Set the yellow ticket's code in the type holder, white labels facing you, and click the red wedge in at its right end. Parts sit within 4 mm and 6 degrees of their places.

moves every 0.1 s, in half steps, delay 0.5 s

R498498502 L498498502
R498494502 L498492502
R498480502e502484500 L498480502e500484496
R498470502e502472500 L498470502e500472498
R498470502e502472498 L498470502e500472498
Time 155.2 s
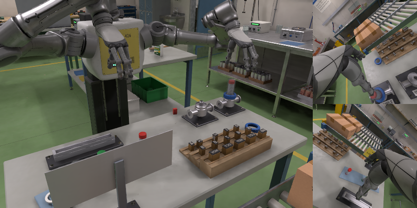C526 R467563441500600500556500417104t509490633i525612635m507613635r489613631e376542435 L583576498500600500444500583104t509510633i525388635m507387635r489387631e592571592

R498484502e502486498 L498482502
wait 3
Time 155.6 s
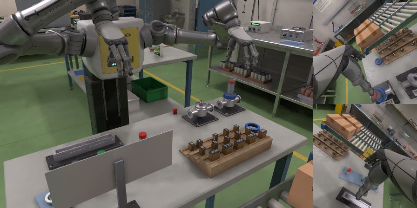C526 R467560441500600500556500417104t509490633i525612635m507613635r489613631e377540435 L583573498500600500444500583104t509510633i525388635m507387635r489387631e592569592

hold
hold
B499505500
B497517500
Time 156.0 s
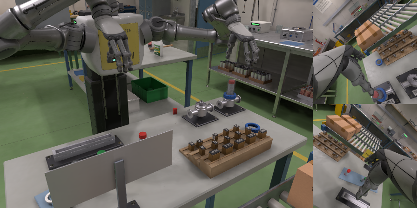C526 R467557442500600500556500417104t509490633i525612635m507613635r489613631e376536435 L583570498500600500444500583104t509510633i525388635m507387635r489387631e592565593

B494532500
R509494512 B491545500
B489552501
B489554501
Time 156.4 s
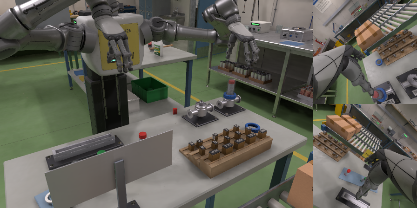C526 R467557442500600500556500417104t509490633i525612635m507613635r489613631e376536435 L583570498500600500444500583104t509510633i525388635m507387635r489387631e592565592

B490550500
B492541500
B495529500
B498515500
